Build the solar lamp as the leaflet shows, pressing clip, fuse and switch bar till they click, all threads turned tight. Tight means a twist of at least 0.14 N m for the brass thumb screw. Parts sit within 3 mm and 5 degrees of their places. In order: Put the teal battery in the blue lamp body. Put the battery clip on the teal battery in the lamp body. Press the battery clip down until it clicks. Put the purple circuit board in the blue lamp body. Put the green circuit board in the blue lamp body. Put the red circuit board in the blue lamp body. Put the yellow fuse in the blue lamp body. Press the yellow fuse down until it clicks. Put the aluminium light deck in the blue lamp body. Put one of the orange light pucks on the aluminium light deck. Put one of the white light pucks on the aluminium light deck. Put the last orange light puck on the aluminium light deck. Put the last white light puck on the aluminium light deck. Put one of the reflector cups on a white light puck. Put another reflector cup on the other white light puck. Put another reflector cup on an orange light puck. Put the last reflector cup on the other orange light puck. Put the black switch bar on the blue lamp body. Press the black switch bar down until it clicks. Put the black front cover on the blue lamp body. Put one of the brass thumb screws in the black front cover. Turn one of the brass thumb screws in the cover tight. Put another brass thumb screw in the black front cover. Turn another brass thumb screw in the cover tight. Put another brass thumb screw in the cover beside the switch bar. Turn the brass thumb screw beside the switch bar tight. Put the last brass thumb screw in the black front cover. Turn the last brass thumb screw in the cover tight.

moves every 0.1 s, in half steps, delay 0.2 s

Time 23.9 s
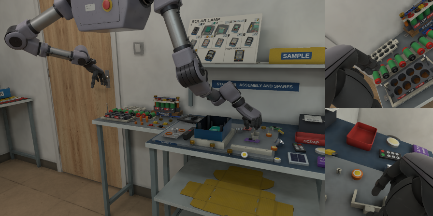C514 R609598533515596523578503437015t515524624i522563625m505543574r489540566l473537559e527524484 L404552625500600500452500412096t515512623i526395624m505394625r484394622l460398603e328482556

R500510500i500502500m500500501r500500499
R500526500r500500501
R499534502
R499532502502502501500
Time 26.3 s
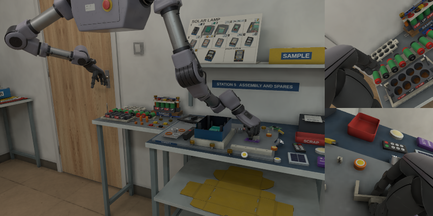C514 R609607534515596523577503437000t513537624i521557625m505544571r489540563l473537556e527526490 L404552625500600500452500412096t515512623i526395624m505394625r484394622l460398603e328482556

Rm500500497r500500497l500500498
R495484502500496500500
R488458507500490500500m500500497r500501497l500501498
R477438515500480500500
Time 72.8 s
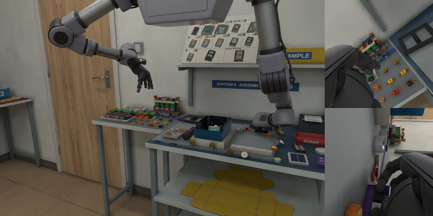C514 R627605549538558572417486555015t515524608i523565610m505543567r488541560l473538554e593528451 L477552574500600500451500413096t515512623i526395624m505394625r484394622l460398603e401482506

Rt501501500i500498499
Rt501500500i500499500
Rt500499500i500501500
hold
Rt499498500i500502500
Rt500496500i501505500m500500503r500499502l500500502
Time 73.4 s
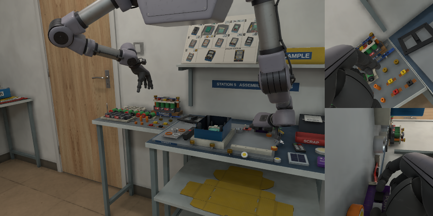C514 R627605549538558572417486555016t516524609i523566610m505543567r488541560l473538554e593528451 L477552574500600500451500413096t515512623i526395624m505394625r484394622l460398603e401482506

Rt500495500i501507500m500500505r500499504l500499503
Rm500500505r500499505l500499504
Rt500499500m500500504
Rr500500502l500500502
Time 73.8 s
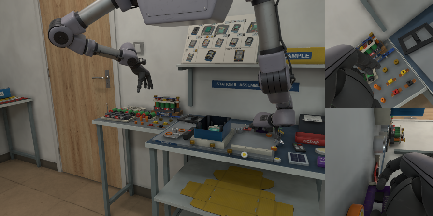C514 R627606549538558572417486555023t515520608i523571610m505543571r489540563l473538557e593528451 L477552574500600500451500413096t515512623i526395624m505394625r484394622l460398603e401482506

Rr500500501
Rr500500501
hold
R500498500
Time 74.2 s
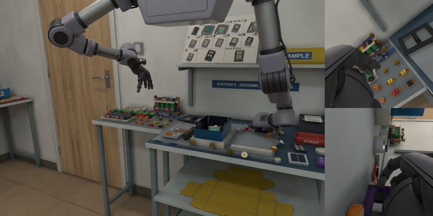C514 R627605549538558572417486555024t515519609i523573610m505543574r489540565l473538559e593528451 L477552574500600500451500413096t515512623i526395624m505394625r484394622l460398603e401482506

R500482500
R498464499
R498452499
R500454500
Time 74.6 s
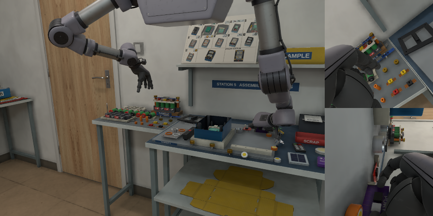C514 R627603549538558572417486555024t515519609i523573610m505543574r489540566l473538559e592528448 L477552574500600500451500413096t515512623i526395624m505394625r484394622l460398603e401482506

R502470501
R500488500
hold
hold
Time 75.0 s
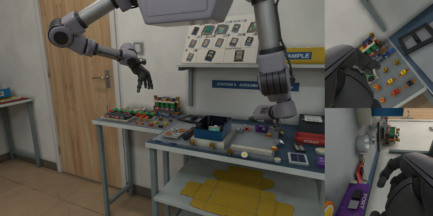C514 R627596549538558572417486555024t515519609i523573610m505543574r489540566l473538559e590528445 L477552574500600500451500413096t515512623i526395624m505394625r484394622l460398603e401482506

hold
Rt500498504i500504506
Rt500490512i501514514
Rt500477515i502525515
Rt500473510i502525508
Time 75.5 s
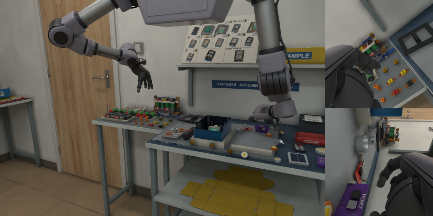C514 R627596549538558572417486555029t515517613i524579617m505543574r489540566l473538559e590528445 L477552574500600500451500413096t515512623i526395624m505394625r484394622l460398603e401482506

Ri501514502
Ri501507499
Rt500495499
hold
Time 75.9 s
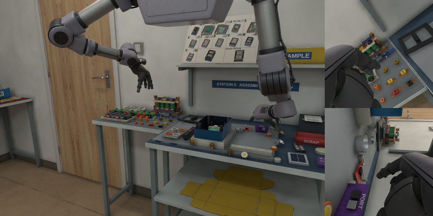C514 R627596549538558572417486555068t515490623i526603625m505543574r489540566l473538559e590528445 L477552574500600500451500413096t515512623i526395624m505394625r484394622l460398603e401482506

Rt500498500
hold
hold
hold
hold
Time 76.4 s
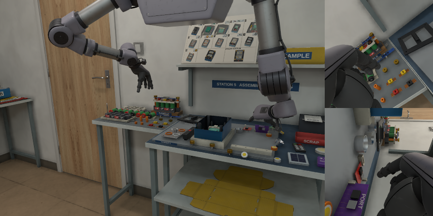C514 R627596549538558572417486555072t515488623i526605625m505543574r489540566l473538559e590528445 L477552574500600500451500413096t515512623i526395624m505394625r484394622l460398603e401482506

R508494488496512503500t500502501i499495501
R517486475492524507500t500505501i499492501
R521488461488532510500t500508501
R524494460488534510500i500494500
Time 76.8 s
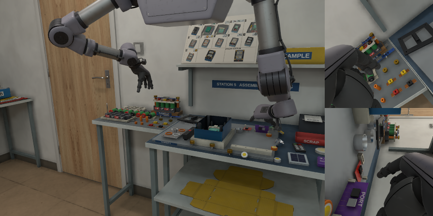C514 R629594546542561567422486561068t515489623i525600626m505543574r489540566l473538559e588528442 L477552574500600500451500413096t515512623i526395624m505394625r484394622l460398603e401482506

R526496461488538510500i500495500
R526496461488538510500
R526498459488538510500
R526498459490536511500
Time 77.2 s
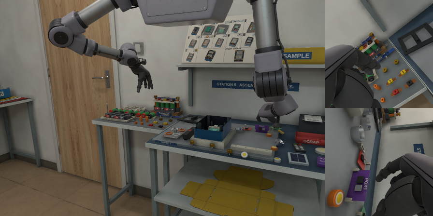C514 R634594537552570550441487580057t515496625i525593626m505543574r489540566l473538559e581528436 L477552574500600500451500413096t515512623i526395624m505394625r484394622l460398603e401482506

R528498460492538512500t500500499
R528498460491538514500i500499500
R528500460491538514500t500505501i500494501m500500499r500500499l500500499
R528500460493538514500t500502500i500500501m500500501r500500501l500500501
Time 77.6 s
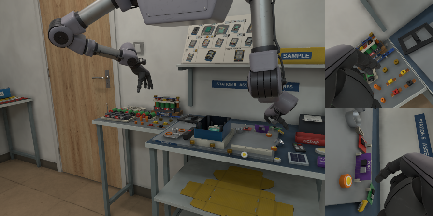C514 R640593529555577531465488593056t515497624i525593626m505543574r489540566l473538559e577528433 L477552574500600500451500413096t515512623i526395624m505394625r484394622l460398603e401482506

R527500458493538514500t500502500i500499500m500500501r500500501
R529500459493538514500t500505501i500496500m500500499r500500499l500500499
R529500459496538513500t500508501i500492500m500500497r500500497l500500497
R530498461497536514500t499500500i500503500m500501500r500500499l500500499
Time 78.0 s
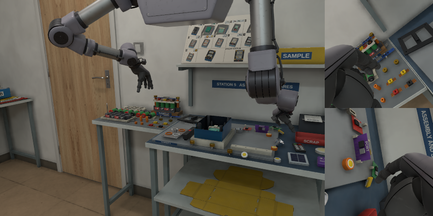C514 R646593519552584512492490599051t515500625i524590626m505543574r489540566l473538560e576527431 L477552574500600500451500413096t515512623i526395624m505394625r484394622l460398603e401482506

R529500459499536515500t500497499m500500501r500500501l500500501
R532498458499538515500i501507499m500500502l500500502
R530500457501538516500
R532498458501538516500
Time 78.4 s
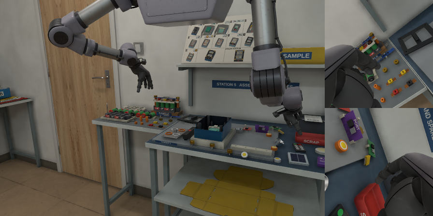C514 R652593511545590499518492598052t515501625i525592626m505544574r489540566l473538559e579527428 L477552574500600500451500413096t515512623i526395624m505394625r484394622l460398603e401482506

R532498458501536516500
R531498459504538515500
R529500459504538515500
R530500457504538515500
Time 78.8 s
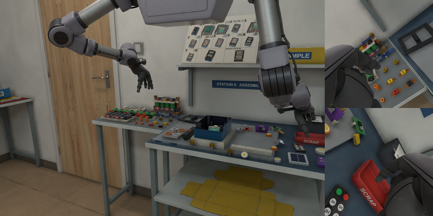C514 R658593502532594490544494589053t515500624i525593625m505543574r489540566l473538559e584525424 L477552574500600500451500413096t515512623i526395624m505394625r484394622l460398603e401482506

R532498458506536514500
R531498455509536513500
R529500454509536513500
R529500454509536513500
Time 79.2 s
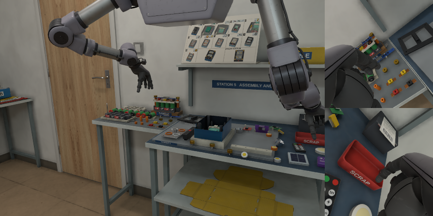C514 R664593492519597488567496574053t515500624i525593625m505543574r489540566l473538559e590522420 L477552574500600500451500413096t515512623i526395624m505394625r484394622l460398603e401482506

R533500456510538512500
R533500456510538512500
R529500454510538512500
R530498452511536510500
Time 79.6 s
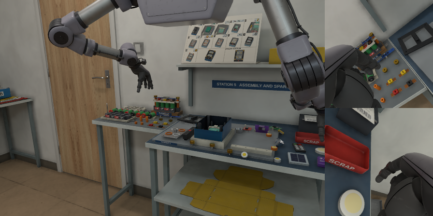C514 R670593483507599491584499554053t515500624i525593625m505543574r489540566l473538559e597519415 L477552574500600500451500413096t515512623i526395624m505394625r484394622l460398603e401482506

R530498452512536508500
R529500454514536509500
R529500454514536507500
R529500454515536505500
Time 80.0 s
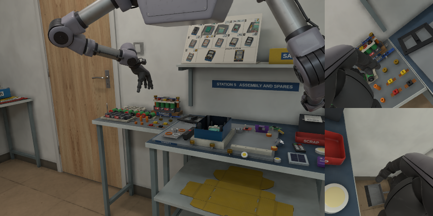C514 R675593474499600499595501531053t515500624i525593625m505543574r489540566l473538559e602514410 L477552574500600500451500413096t515512623i526395624m505394625r484394622l460398603e401482506

R529500454515536505500
R527500453515538505500
R527500453513538504500
R527500453514536503500
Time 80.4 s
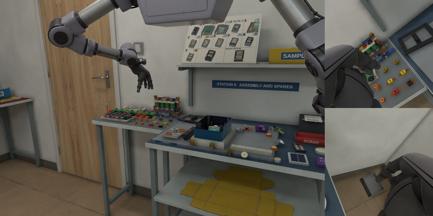C514 R681593465496599511600503505053t515500624i525593625m505543574r489540566l473538559e607509405 L477552574500600500451500413096t515512623i526395624m505394625r484394622l460398603e401482506

R528500451515536501500
R527500453516536499500
R527502453516538499500
R526502455516538499500
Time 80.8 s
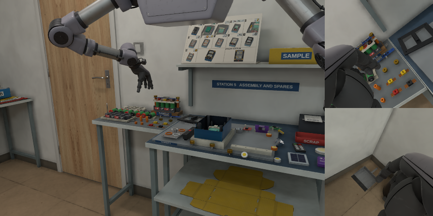C514 R687593456499597522598505480053t515500624i525593625m505543574r489540566l473538559e610505402 L477552574500600500451500413096t515512623i526395624m505394625r484394622l460398603e401482506

R525500454515536496500
R525500452515536496500
R525500454515536496500
R525500459515536496500
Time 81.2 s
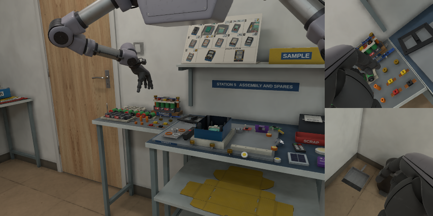C514 R693593447508594533589508456053t515500624i525593625m505543574r489540566l473538559e612502400 L477552574500600500451500413096t515512623i526395624m505394625r484394622l460398603e401482506

R516500472510524498500
hold
hold
hold
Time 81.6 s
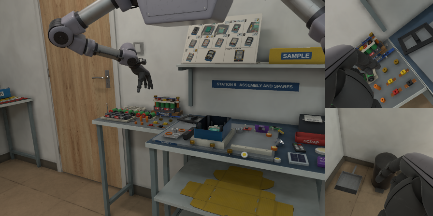C514 R697593441515591538581511442053t515500624i525593625m505543574r489540566l473538559e613501399 L477552574500600500451500413096t515512623i526395624m505394625r484394622l460398603e401482506

B501502500
B503507500
B507514500
B512522500
B516530499
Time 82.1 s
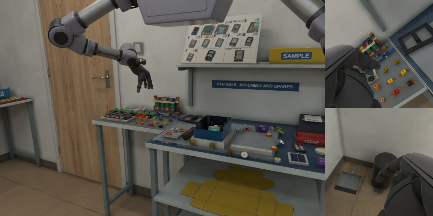C514 R696593442515592537581510442053t515500624i525593625m505543574r489540566l473538559e611501402 L476552575500600500451500413096t515512623i526395624m505394625r484394622l460398603e399482508

B520537499
B523544499
B525548499
B528553499
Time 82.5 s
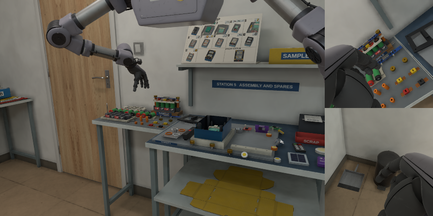C514 R688593454515592537581510442053t515500624i525593625m505543574r489540566l473538559e602501415 L468552588500600500451500413096t515512623i526395624m505394625r484394622l460398603e390482522

B531558499
B532561499
B534564499
B535565499
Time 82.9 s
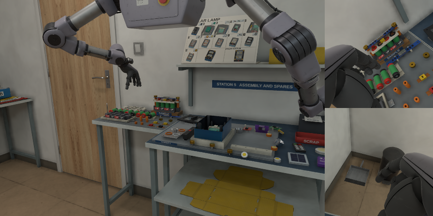C514 R674593475515592537581510442053t515500624i525593625m505543574r489540566l473538559e588501437 L455552609500600500451500413096t515512623i526395624m505394625r484394622l460398603e376482545

B535565499
B535566499
B533564499
B533563499
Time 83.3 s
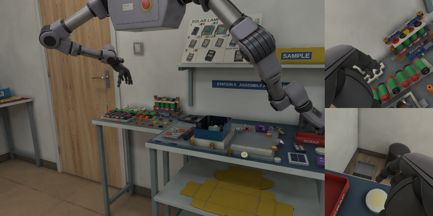C514 R657593501515591537580510441053t515500624i525593625m505543574r489540566l473538559e571501463 L439551636500600500450500413096t515512623i526395624m505394625r484394622l460398603e360482571

B531558499
B530556499
B527551499
B524546499
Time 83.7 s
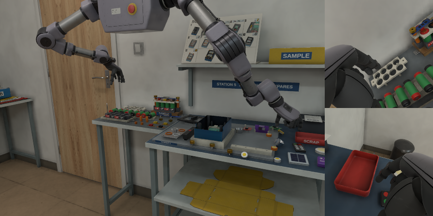C514 R642593524515592537580510441053t515500624i525593625m505543574r489540566l473538559e556501486 L424552660500600500450500413096t515512623i526395624m505394625r484394622l460398603e345482595

B521539499
B517532500
B513525500
B509517500
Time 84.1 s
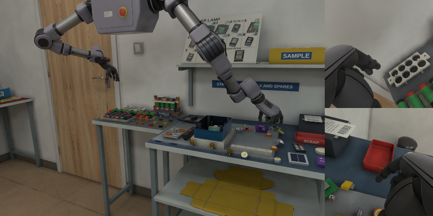C514 R631593541516592537580510441053t515500624i525593625m505543574r489540566l473538559e546501502 L413551677500600500450500413096t515512623i526395624m505394625r484394622l460398603e335482612

B505510500
hold
hold
hold
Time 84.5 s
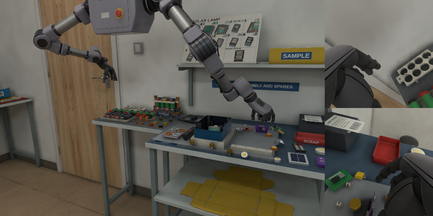C514 R627593548516592537580510441053t515500624i525593625m505543574r489540566l473538559e543501507 L409551684500600500450500413096t515512623i526395624m505394625r484394622l460398603e332482616

hold
hold
hold
hold
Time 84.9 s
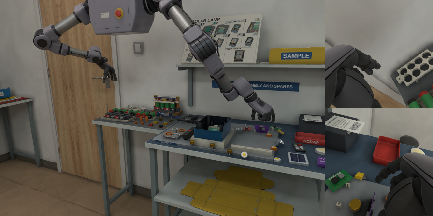C514 R627593547516592537580510441053t515500624i525593625m505543574r489540566l473538559e543501507 L409552683500600500450500413096t515512623i526395624m505394625r484394622l460398603e332482616

R499500502500498500500
R496498503
R497498501500498500500
hold
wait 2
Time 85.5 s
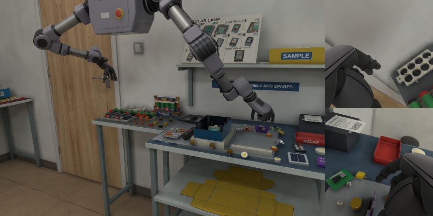C514 R627593548515592537581510442053t515500624i525593625m505543574r489540566l473538559e543501506 L409552683500600500450500413096t515512623i526395624m505394625r484394622l460398603e332482616

hold
hold
R502500501
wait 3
R499518497
R499534497503498499500
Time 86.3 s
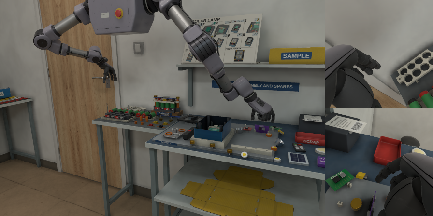C514 R627593548515592537581510442053t515500624i525593625m505543574r489540566l473538559e543501507 L409552683500600500450500413096t515512623i526395624m505394625r484394622l460398603e332482616

R498536499
R498528499
R500522500
R500520500
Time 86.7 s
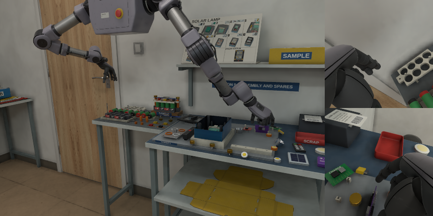C514 R627599547515591539582511443053t515500624i525593625m505543574r489540566l473538559e540506511 L409552683500600500450500413096t515512623i526395624m505394625r484394622l460398603e332482616

R499512502
R500504500
hold
hold
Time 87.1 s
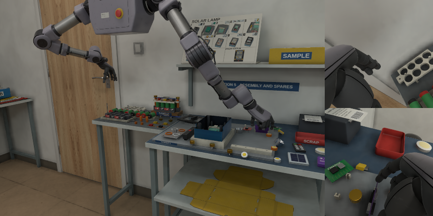C514 R627602547515591539581511443053t515500624i525593625m505543574r489540566l473538559e540508513 L409552683500600500450500413096t515512623i526395624m505394625r484394622l460398603e332482616

R500500500500502500500
R499500502
hold
hold
Rt500502500i500497500
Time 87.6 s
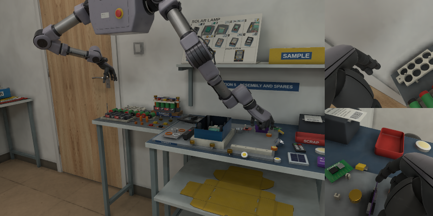C514 R627602548515591538581511442053t515500624i525593625m505543574r489540566l473538559e540508513 L409552683500600500450500413096t515512623i526395624m505394625r484394622l460398603e332482616

Rt500505500i500494500
hold
Rt500505500i500494500
Rt500504500i500494500
Rt500504500i500494500
Rt500504500i500499500
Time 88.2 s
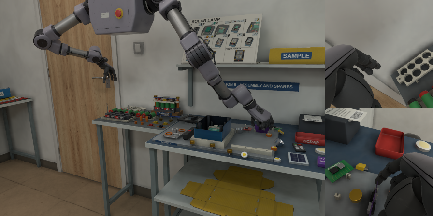C514 R627602548515591538581511442044t515505624i524586625m505543574r489540566l473538559e540508513 L409552683500600500450500413096t515512623i526395624m505394625r484394622l460398603e332482616

R500500500t500503500i500496500
Rt500506500i499493500m500500497r500500497l500500498
hold
Rm500500497r500500497l500500497
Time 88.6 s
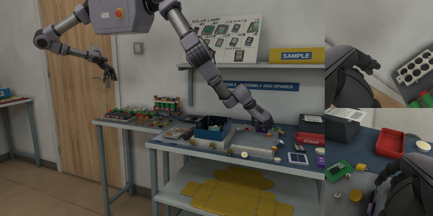C514 R627602548515591538581511442042t515507624i524585625m505543574r489540566l473538559e540508513 L409552683500600500450500413096t515512623i526395624m505394625r484394622l460398603e332482616

Rt501506500m500500497r500500497
Rm500500497r500500497l500500498
Rm500500497l500500498
Rm500500497r500501498l500500498
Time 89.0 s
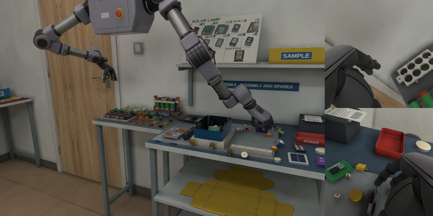C514 R627602547515591538581511442042t515507624i524584626m505544569r489540561l473538556e540508513 L409552683500600500450500413096t515512623i526395624m505394625r484394622l460398603e332482616

R500496500
R500474500
R497448501500498500500i499493500m500501498r500501498l500501499
R489440504497490501500
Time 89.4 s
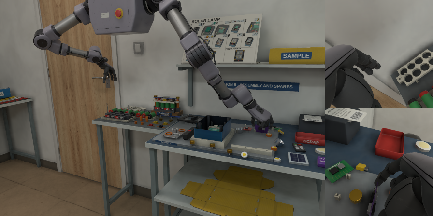C514 R627600548515591539581511442041t515507624i524584626m505544567r488541559l473538554e540507512 L409552683500600500450500413096t515512623i526395624m505394625r484394622l460398603e332482616

R475448510496478500500
R465464516495468502500
R457480519495462502500
R457488519495460502500
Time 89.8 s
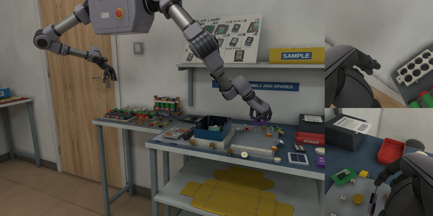C514 R622589549510592537588509453042t515507624i524584626m505545565r488542558l473538553e543496502 L409552683500600500450500413096t515512623i526395624m505394625r484394622l460398603e332482616

R456490521493460501500
R457488519493460501500
R458490522494460499500
R457490519494460499500
